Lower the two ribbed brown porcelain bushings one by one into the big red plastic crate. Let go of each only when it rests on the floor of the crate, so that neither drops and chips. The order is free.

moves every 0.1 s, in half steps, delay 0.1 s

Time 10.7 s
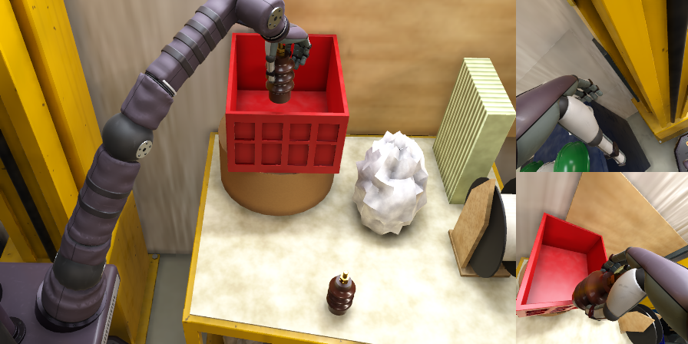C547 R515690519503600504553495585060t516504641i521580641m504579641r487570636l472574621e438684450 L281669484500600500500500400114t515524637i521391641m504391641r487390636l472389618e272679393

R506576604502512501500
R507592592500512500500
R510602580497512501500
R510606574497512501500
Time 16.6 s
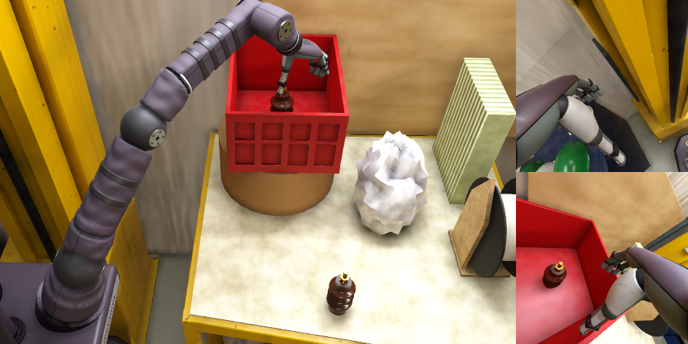C547 R529710527502600502571497570112t515478638i521605641m504605641r487606636l472607620e441688457 L280669484500600500500500400114t515524637i521391641m504391641r487390636l472389618e272679393

R538484368
R538500368500504500500
R537518370
R537532372500502500500
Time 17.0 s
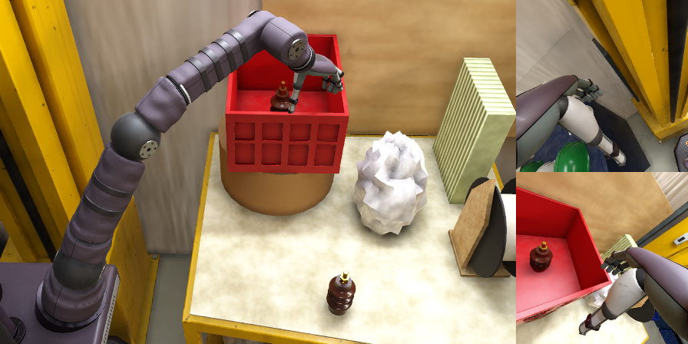C547 R535709505502600502573497568112t515478638i521605641m504605641r487606636l472607620e440682442 L280669484500600500500500400114t515524637i521391641m504391641r487390636l472389618e272679393

R536546378500502500500
R537554381
R537564387500502500500
R535572391500502500500
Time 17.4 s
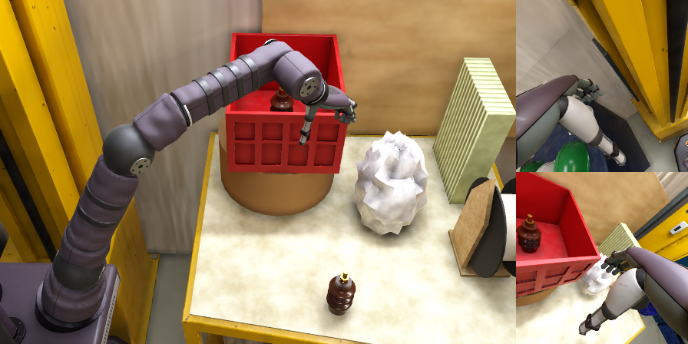C547 R542718485502600503573497568112t515478638i521605641m504605641r487606636l472607620e440679429 L281669484500600500500500400114t515524637i521391641m504391641r487390636l472389618e272679393

R535578396
R534582399500502500500
R534586404497502501500
R534590404
